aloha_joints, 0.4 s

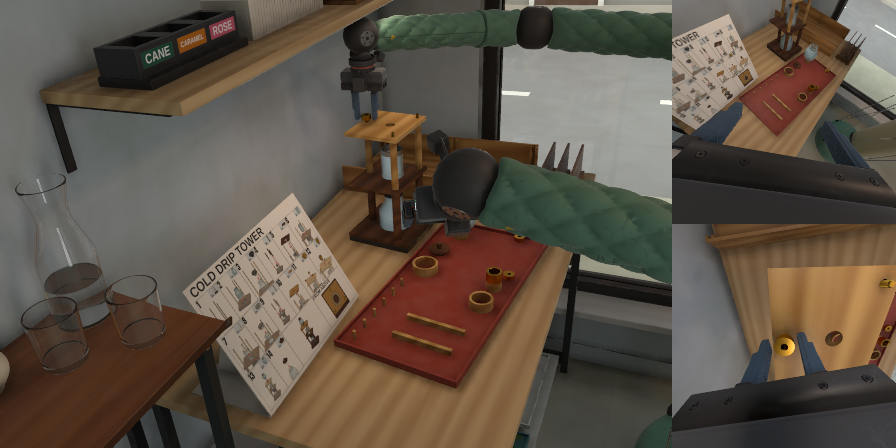R joints 91 29 -82 63 -94 97 -48, 1006 -225 341, 0 -1 -100, -99 14 0, 37. L joints 91 77 -82 95 134 -72 -62, 760 486 431, 17 -75 -64, -97 -22 0, 110. Torso joints 758. Camera 710 1385 927, 21 -85 -49, -98 -20 -9
[1.591, 1.337, -1.435, 1.661, 2.340, -1.262, -1.087, 1.00, 1.580, 0.508, -1.437, 1.102, -1.635, 1.693, -0.836, 0.33, 0.758]

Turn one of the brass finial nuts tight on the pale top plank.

[1.591, 1.337, -1.435, 1.660, 2.340, -1.262, -1.087, 1.00, 1.585, 0.510, -1.448, 1.106, -1.628, 1.684, -1.735, 0.33, 0.758]
